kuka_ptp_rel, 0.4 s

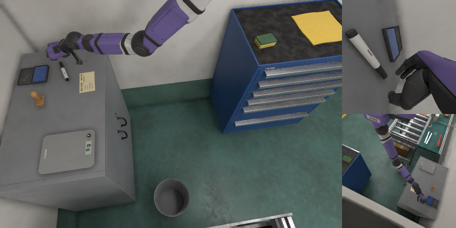R joints 24 31 55 2 -32 -50, 642 -308 955, 17 -60 -78, 98 21 6, 40, tips 15 20 122, 21 75 123, 4 75 123, -12 76 120, -28 78 107. Torso joints 439. Camera 194 557 1762, -7 -48 -87, -99 15 0

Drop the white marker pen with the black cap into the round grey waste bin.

PTP_REL {A1 -4.21, A2 -2.12, A3 0.63, A4 3.64, A5 1.49, A6 0.52}
GRIP(39.4)
